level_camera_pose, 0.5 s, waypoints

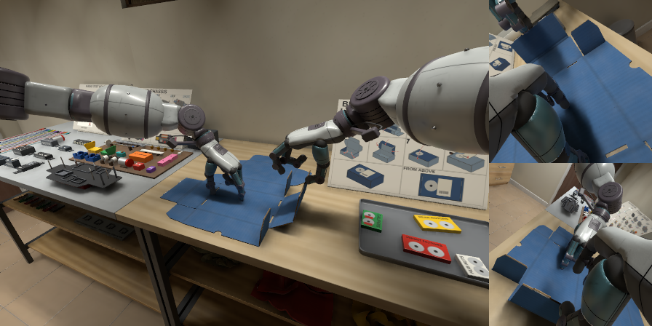R 120 304 535, -18 98 8, -89 -20 41, 33, tips 23 21 137, 24 95 139, 8 54 93. L -73 407 629, 1 100 0, -91 1 41, 55, tips 21 -7 153, 22 -109 155, 9 -54 92. Base. Camera 1279, -2 43 90, 100 4 0
R530576384482598508411480541033t500500500i500500500m500500500 L482602407501600500409501541055t500500500i500500500m500500500 B500500500

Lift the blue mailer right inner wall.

R514572391481598508411480541031t500502500m500500501 L481605407502600499409502541057t500501500i500499500m500500499
